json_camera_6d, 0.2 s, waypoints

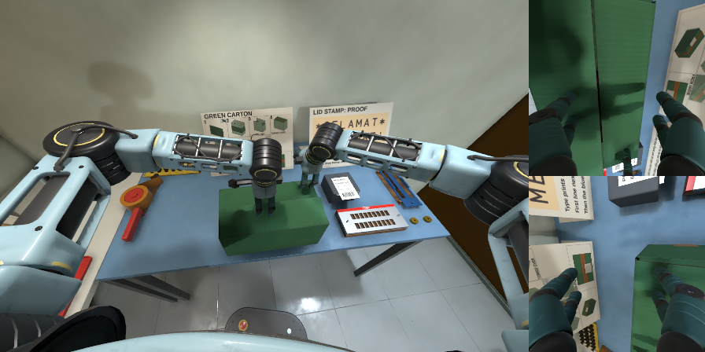R 140 -19 638, -5 29 95, 11 95 -29, 101, tips 18 -60 131, 19 58 132, -19 58 131, -19 -60 131. L -6 58 564, -4 42 91, -13 -90 41, 106, tips 19 60 131, 19 -62 130, -19 -62 130, -19 61 131. Base. Head 6 49. Camera 672, 0 -66 -75
{"right": {"position": [0.140, -0.019, 0.638], "rotation": [0.992, -0.095, 0.082, 0.115, 0.951, -0.286], "gripper": 0.101, "thumb": [0.018, -0.060, 0.131], "index": [0.019, 0.058, 0.132], "middle": [-0.019, 0.058, 0.131], "ring": [-0.019, -0.060, 0.131]}, "left": {"position": [-0.006, 0.058, 0.564], "rotation": [-0.991, 0.098, -0.091, -0.127, -0.904, 0.408], "gripper": 0.106, "thumb": [0.019, 0.060, 0.131], "index": [0.019, -0.062, 0.130], "middle": [-0.019, -0.062, 0.130], "ring": [-0.019, 0.061, 0.131]}, "base": [0.000, 0.000, 0.000], "head": [0.098, 0.851]}

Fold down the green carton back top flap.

{"right": {"position": [0.140, -0.015, 0.644], "rotation": [0.992, -0.091, 0.082, 0.111, 0.953, -0.281], "gripper": 0.107, "thumb": [0.018, -0.060, 0.131], "index": [0.019, 0.063, 0.130], "middle": [-0.019, 0.063, 0.131], "ring": [-0.019, -0.060, 0.131]}, "left": {"position": [-0.008, 0.066, 0.581], "rotation": [-0.991, 0.098, -0.089, -0.125, -0.914, 0.385], "gripper": 0.091, "thumb": [0.019, 0.059, 0.132], "index": [0.019, -0.055, 0.133], "middle": [-0.019, -0.055, 0.133], "ring": [-0.019, 0.061, 0.131]}, "base": [0.000, 0.000, 0.001], "head": [0.101, 0.851]}
